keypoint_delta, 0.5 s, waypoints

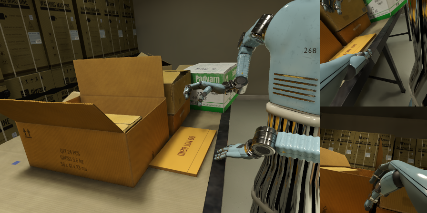R 140 320 992, -57 72 -39, -82 -49 30, 54, tips 16 54 128, 25 124 127, 6 125 127, -11 125 123, -28 128 106. L 288 533 721, 23 97 -5, 39 -14 -91, 54, tips 57 -140 61, 29 -204 87, 5 -218 92, -19 -204 93, -44 -173 81. Camera 536, -3 32 95, 100 8 0

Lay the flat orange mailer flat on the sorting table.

R500500502497497497504501494t500500500i500500500m501500500r500500500l500500500 L505480475501499495499501504t500500500i500500500m500500499r499496492l499498494
